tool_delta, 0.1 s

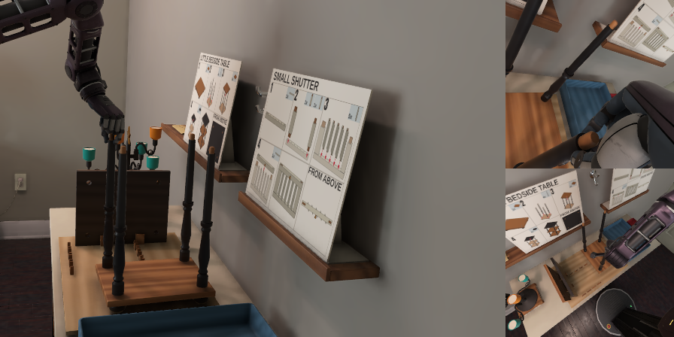R -344 293 1437, 0 100 0, 90 0 -44, 6, tips 12 27 104, 13 53 104, 6 37 54, -8 34 49, -18 34 44. Base. Camera 707, 2 23 97, 100 -9 0

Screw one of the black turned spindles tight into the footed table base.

R501502499500500518494t500500500i500501500m500500501r500500501l500500501 B500500500
